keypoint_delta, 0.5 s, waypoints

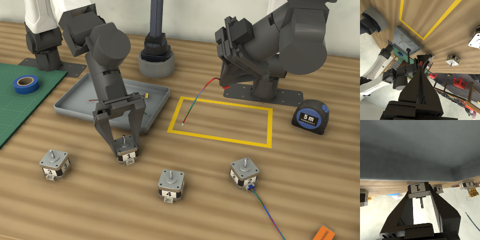R -111 488 489, 31 66 -68, 91 -1 41, 42. L 84 346 519, -70 68 22, 6 36 -93, 1. Camera 509, 0 64 77, 100 0 0

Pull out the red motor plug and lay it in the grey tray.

R500500500477500489523500511 L500500500500499504501502496
